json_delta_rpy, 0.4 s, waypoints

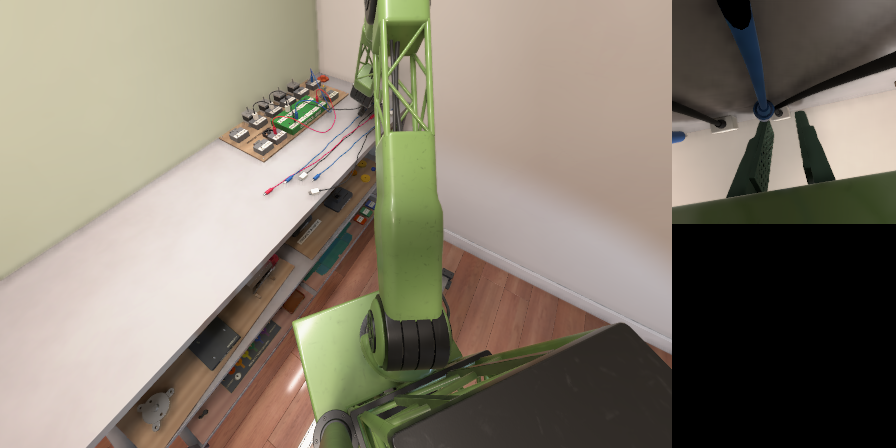R 1041 -387 17, 69 -53 -50, 61 79 0, 27. Base. Head -20 55. Camera 8 171 632, 53 -19 -82, -34 -94 0

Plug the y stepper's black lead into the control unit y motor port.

{"arm": {"position": {"x": 1.7, "y": -2.4, "z": -9.1}, "rotation": {"roll": -0.1, "pitch": -0.1, "yaw": 0.0}, "grip": 0.00}, "base": {"forward": 0.0, "left": 0.1, "turn_left": 0.0}, "head": {"pan": 0.1, "tilt": 0.0}}
